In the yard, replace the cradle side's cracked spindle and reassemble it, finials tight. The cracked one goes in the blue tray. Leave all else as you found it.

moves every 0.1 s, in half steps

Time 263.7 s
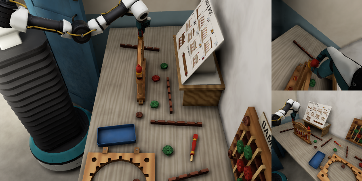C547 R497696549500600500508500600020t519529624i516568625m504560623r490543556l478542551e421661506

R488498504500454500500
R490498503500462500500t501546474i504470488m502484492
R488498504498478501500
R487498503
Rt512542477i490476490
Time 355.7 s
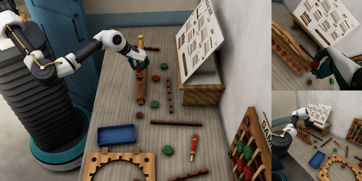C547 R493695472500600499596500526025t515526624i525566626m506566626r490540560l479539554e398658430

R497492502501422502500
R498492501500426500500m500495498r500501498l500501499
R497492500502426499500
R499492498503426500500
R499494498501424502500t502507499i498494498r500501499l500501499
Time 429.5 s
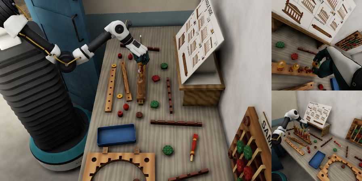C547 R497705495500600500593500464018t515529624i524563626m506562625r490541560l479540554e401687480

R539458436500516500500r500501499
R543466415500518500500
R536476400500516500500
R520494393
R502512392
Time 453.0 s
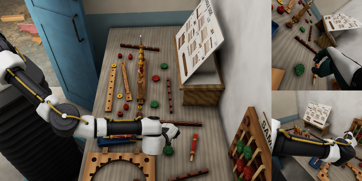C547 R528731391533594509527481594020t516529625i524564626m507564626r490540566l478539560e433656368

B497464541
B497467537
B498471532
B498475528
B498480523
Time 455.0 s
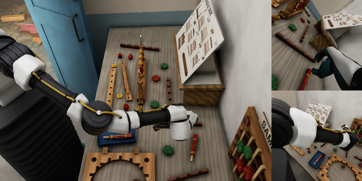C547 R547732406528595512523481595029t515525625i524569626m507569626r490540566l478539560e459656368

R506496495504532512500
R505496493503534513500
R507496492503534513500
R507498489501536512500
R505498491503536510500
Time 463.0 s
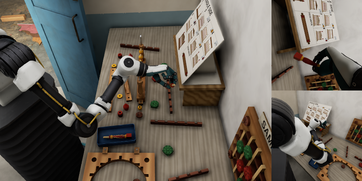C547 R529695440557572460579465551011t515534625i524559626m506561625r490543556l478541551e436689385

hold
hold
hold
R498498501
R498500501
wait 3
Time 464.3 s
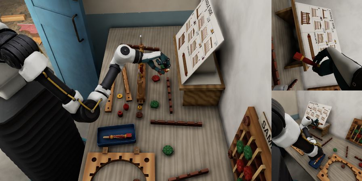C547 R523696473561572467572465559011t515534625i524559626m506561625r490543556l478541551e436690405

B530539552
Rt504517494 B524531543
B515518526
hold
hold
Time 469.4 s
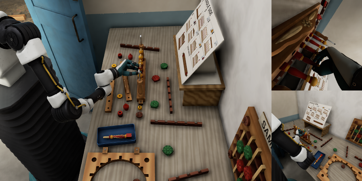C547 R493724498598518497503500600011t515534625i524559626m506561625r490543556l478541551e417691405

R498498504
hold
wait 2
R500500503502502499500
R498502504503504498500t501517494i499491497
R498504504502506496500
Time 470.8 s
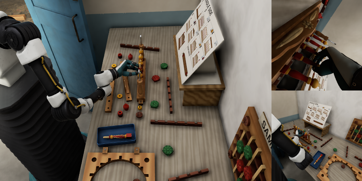C547 R493726498599515494507498600011t515534625i525559626m506561625r490543556l478541551e415693408

R498502501
R500504503
R500506503
R498506501
R498504501
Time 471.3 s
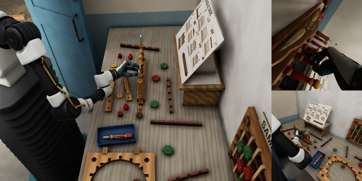C547 R493728498599515493507498600011t515534625i525559626m506561625r490543556l478541551e415693409

R498504501
R498506501
R498508501
R498508501
R498506501t503517494
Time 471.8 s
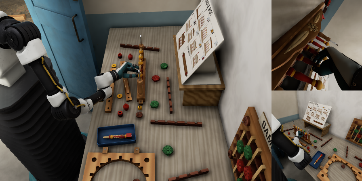C547 R493730498599515493507497600011t514534625i525559626m506561625r490543556l478541551e414694410

hold
R498498501
hold
hold
R500498503
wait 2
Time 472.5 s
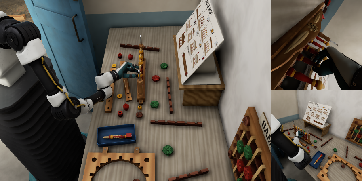C547 R493730498599515493507498600012t515533625i525559626m506561625r490543556l478541551e414694410

Rt503515495
Rt502507498i499496499m500497499
Rt500499500i500501500m500501500
Rt500498500i500503500m500503500
Rt500496500i500505500m500505500
Rt500494500i500508500m500507500r500499502l500499501
Rt501495499i499505499m500504500r500498506l501498505
Rt501498499m501500500r500499505l500499504
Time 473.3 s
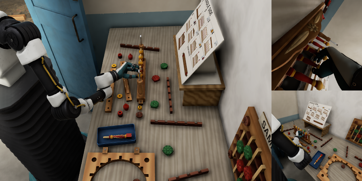C547 R493730498599515493507498600025t515527624i524566625m506568625r490541559l478540553e414694410

Rm500498500r500499503l501498504
R487496503t500501500r500500502l500499504
R472492504i500499500r500500502l501499504
R457490503r500500502l500501503
R448488505501502502500r500500502l500500502
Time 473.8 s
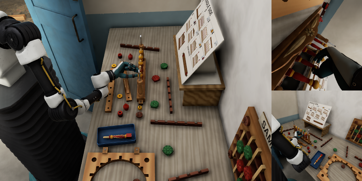C547 R487729499599516493507498600023t515528624i524566625m506566625r490541563l479539559e411695409

R451486503507506505500r500500502l500500501
R463484498510508510500r500500502
R474478493514512515500
R476470489518516519500r500499501
R477462480519520524500r500499501
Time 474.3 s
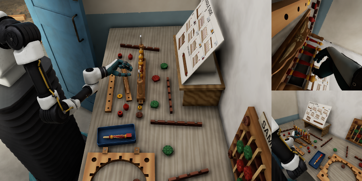C547 R478724496595529486519487597023t515528624i524566625m506566625r490541566l478539560e401697408

R481458472517520522500
R485458468517520522500
R489462470515518519500
R493468475511516517500
R495476484507512512500
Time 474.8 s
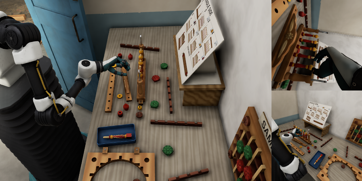C547 R475716488584548477536480591023t515528624i524565625m506566625r490540566l478539560e398695404

R497484492505506506500
hold
R498498501
hold
hold
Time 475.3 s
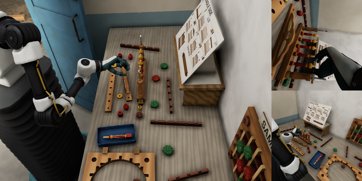C547 R475715487583550476538479590023t515528624i524565625m506566625r490540566l478539560e398695403

B501501499
B504506491
B510514479
B516522466
B523530453
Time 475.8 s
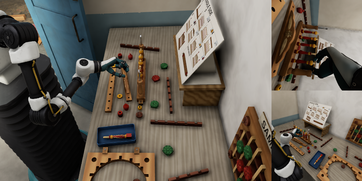C547 R473715484581550470545479587023t515528624i524565625m506566625r490540566l478539560e391695406

B528537443
B532542435
B536546428
B538548424
B539548423
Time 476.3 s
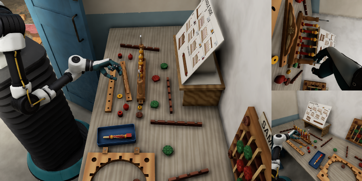C547 R463715479571550450565479573023t515528624i524565625m506566625r490540566l478539560e365695422

B538547425
B536546428
B532541435
B528536443
B522529455
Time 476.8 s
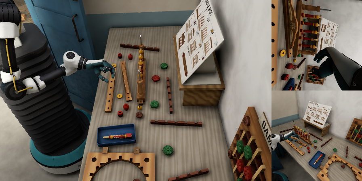C547 R454715475558550436580479556023t515528624i524565625m506566625r490540566l478539560e344695443

B516522466
B510514478
hold
hold
R499498496t500498500i500502500m500502500 B500500500
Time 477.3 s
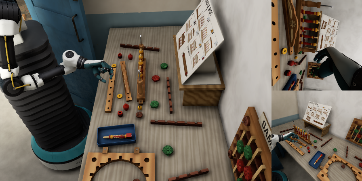C547 R451715474553550432584479550023t515528624i524566625m506566625r490540566l478539560e339695451

R503498498506504501500t500494500i500506500m500506500
R510498500510508503500
R519500495517512505500
R526504485523516507500
R530506477529520508500
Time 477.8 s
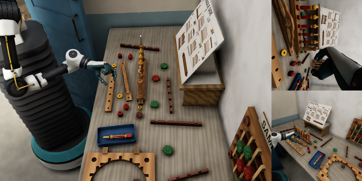C547 R455716471545562435589476539034t515522624i524571625m506572625r490540566l478539560e344695449

R533506474530522509500
R537506476532524508500
R538506478532524508500
R543508477532522508500
R544508475530522509500
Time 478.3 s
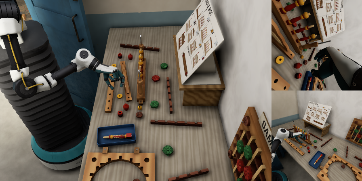C547 R464720464527581449596476513035t515522624i524571625m506572625r490540566l478539560e360691443

R549510475530522509500
R553512474532522508500
R555516472532522508500
R556518474531522507500
R554524475531520507500
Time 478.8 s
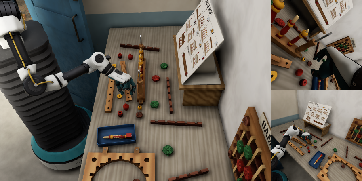C547 R478726458511595470598484488035t515522624i524571625m506572625r490540566l478539560e375684438

R554534478532520508500
R551544481533522507500
R549552485532520508500
R541556488528518506500
R534556491524514504500
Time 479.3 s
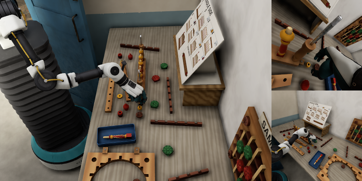C547 R490739454501600496595498468035t515522624i524571625m506572625r490540566l478539560e386684445

R518546496514510502500
R506532501506504501500
R498516501
hold
hold
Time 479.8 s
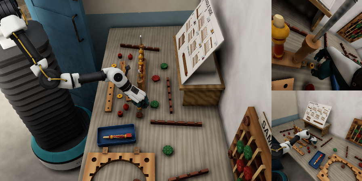C547 R492745454500600500594500465035t515522624i524571625m506572625r490540566l478539560e389686450

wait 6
R497496500
hold
hold
hold
R498514504
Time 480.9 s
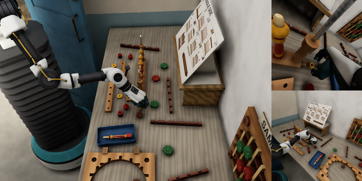C547 R491745454500600500594500465035t515522624i524571625m506572625r490540566l478539560e388686450

R499530506
R499536506
R501526502
R498516501
hold
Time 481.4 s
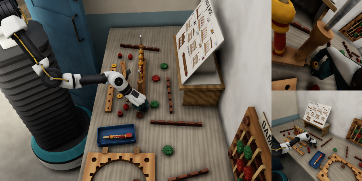C547 R491753454500600500594500465035t515522624i524571625m506572625r490540566l478539560e389688455

hold
Rt500506500i500495500m500494500
Rt500502500i500499500m500499500
Rt500506499i500498500m500498499r500500498l501501498
Rt500504500i500496500m500495500r499500500l501500500
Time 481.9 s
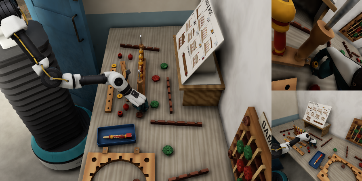C547 R491753454500600500594500465028t515526624i524569625m506569625r490540565l479539559e389688455

Rt500503500i500496500m500496500r500500501
Rt500502501i500496501m500496501r500500501l500500501
Rt500503500i500496500m500495500
Ri500495500
Rt500501500i500498500m500499500
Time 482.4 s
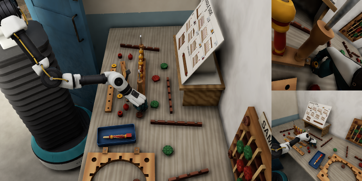C547 R491753454500600500594500465019t515529624i524564626m506562625r490540566l479539559e389688455

Rt500505499i499497499m500499499r500500498l500500499
R498494501t500506498r500500497l500500497
R498482501t501508498i499496499m500497499
R498466501t501505499m500498499r500500497
R494448502i500496499l501501498
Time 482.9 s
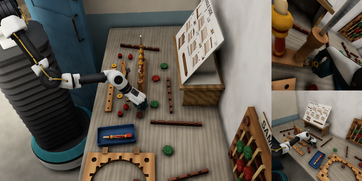C547 R491749454500600500594500465019t515529624i523564626m506562625r490540563l478539557e389688453

R485434504500498500500r500501498
R472418504m500499500
R461406508500498500500
R454400519t501507499r500501499l500500499
R452402530m500498499r500501498
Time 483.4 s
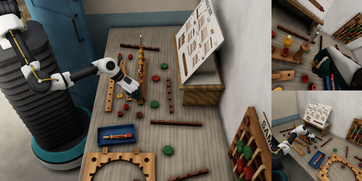C547 R483727456501600500594499467018t515530624i524564626m506563625r490541561l479540555e384678435

R453410544i499496499l500500499
R454416559500504503500
R463426572500506503500
R475438578501506502500
R496452579501506502500
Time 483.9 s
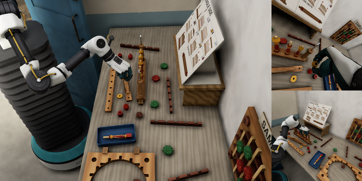C547 R474709472501600500593499463018t515530625i524564626m506562625r490542559l479540554e385675433

R517464580
R543480581
R561488582500498500500
R570496573500496500500
R571502561499494498500
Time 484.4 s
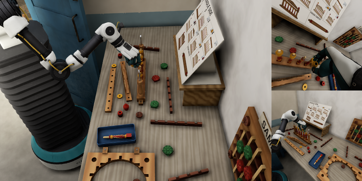C547 R487705492499600501593501464018t515530625i524564626m506562625r490542559l479540554e395691470

R557508544
R539510528499498498500
R520516512
R505520503
R497514500
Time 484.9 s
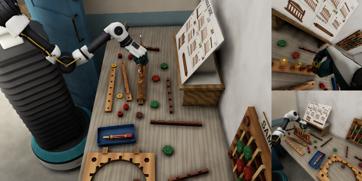C547 R495710497500600500594500465018t515530625i524564626m506562625r490542559l479540554e400689482

hold
hold
hold
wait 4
R497498502503500500500
R497498502504498499500
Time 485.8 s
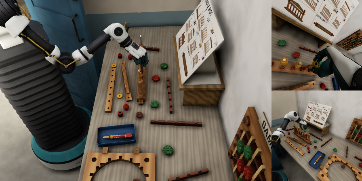C547 R495710497500600500594500465018t515530625i524564626m506562625r490542559l479540554e399690481

hold
R497498500503500498500
R497500502504500499500
R497500502504500499500
R497498502504500499500
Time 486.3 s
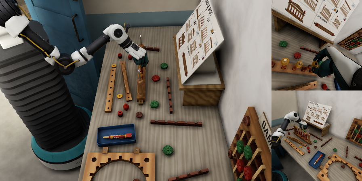C547 R494711497501600504594501466018t515530625i524564626m506562625r490542559l479540554e399690480

R497498502503500498500
R496498501503500498500
R496498501504500499500
R497498502504500499500
R497500502
